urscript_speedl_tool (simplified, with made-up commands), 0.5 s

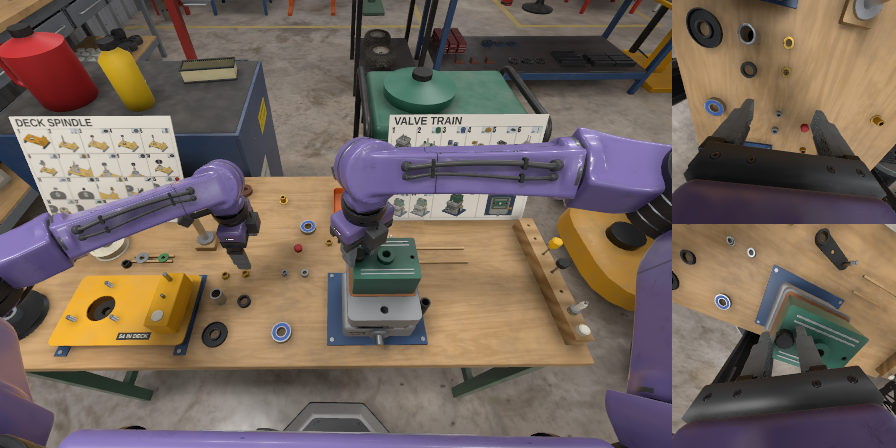R 42 477 288, 0 100 0, 82 0 57, 34. L -206 584 366, 0 100 0, -1 0 100, 80. Base. Camera 715, 0 80 60, 100 0 0

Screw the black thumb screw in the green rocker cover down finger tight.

right: speedl(in_tool([0.000, 0.000, 0.001, -0.01, 0.00, -1.66]), a=5)
right: rq_move(162)
left: speedl(in_tool([0.000, 0.000, 0.000, 0.00, 0.00, 0.00]), a=5)
left: rq_move(37)
set_base([0.000, 0.000, 0.000])
